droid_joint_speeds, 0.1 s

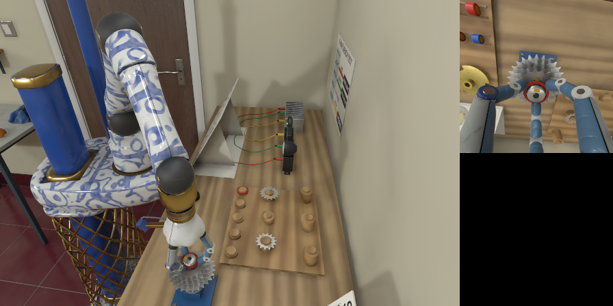R joints 59 30 -1 108 1 43 -118, 284 -383 955, 0 0 -100, 53 85 0, 37, tips 0 -26 146, 23 13 146, -23 13 146. Torso joints 585. Base. Camera 403 -838 1553, -2 84 -55, 100 0 -3

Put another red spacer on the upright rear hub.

[-0.07, 0.04, -0.09, 0.00, 0.07, -0.04, -0.06, 0.85, 0.000, 0.000, 0.000, 0.000, 0.000, 0.000, 0.000, 0.000, 0.000, -0.001, 0.000, 0.000, 0.00]
